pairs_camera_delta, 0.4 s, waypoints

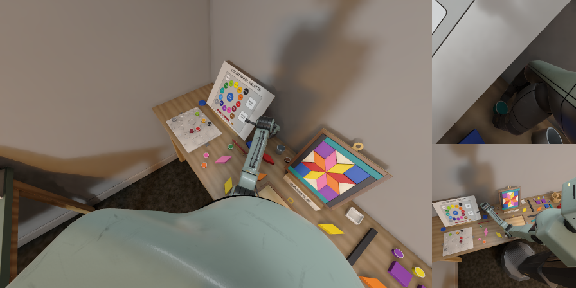R 294 -40 935, 0 57 82, 70 -59 40, 14, tips 20 34 149, 20 81 150, 8 52 89, -14 48 80. Base. Camera 765, 0 -57 -82

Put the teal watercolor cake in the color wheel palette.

position x=-1 y=-7 z=-14 rotation rx=-0.1 ry=-0.1 rz=+0.0 grip=-14 thumb thumb_x=+1 thumb_y=+13 thumb_z=-4 index index_x=+1 index_y=-15 index_z=-4 middle middle_x=+0 middle_y=+0 middle_z=-4 ring ring_x=+0 ring_y=+0 ring_z=-4 | base forward=+0 left=+0 turn_left=+0.0
